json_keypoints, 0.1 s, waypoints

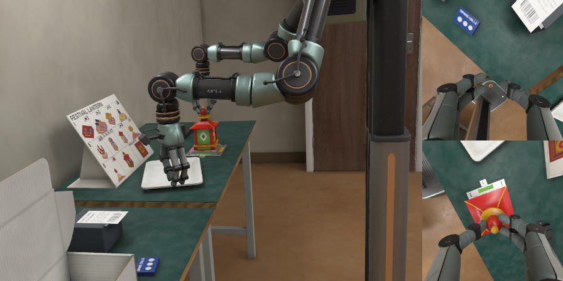R 557 -398 180, 4 0 -100, 96 -28 4, 18, tips 0 -17 145, 12 17 146, -12 18 146. L 458 401 173, 0 0 -100, 68 -74 0, 26, tips 0 22 146, 12 -20 146, -12 -20 146. Base. Camera 93 1531 583, 22 -94 -26, -98 -20 -7
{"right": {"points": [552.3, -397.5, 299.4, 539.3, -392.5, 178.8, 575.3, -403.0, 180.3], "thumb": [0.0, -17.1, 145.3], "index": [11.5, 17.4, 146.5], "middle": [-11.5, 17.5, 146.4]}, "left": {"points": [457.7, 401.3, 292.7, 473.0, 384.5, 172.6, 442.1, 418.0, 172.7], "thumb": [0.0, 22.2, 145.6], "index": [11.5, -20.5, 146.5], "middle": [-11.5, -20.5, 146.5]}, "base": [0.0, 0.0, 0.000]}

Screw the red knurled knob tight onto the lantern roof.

{"right": {"points": [554.0, -394.7, 299.0, 549.8, -389.1, 178.7, 566.3, -405.8, 179.6], "thumb": [0.0, 2.8, 137.0], "index": [11.5, 2.2, 140.1], "middle": [-11.5, 0.7, 140.4]}, "left": {"points": [458.4, 401.6, 292.3, 473.5, 384.6, 172.3, 442.3, 418.5, 172.4], "thumb": [0.0, 22.5, 145.6], "index": [11.5, -20.8, 146.6], "middle": [-11.5, -20.8, 146.6]}, "base": [-0.1, -0.3, -0.001]}
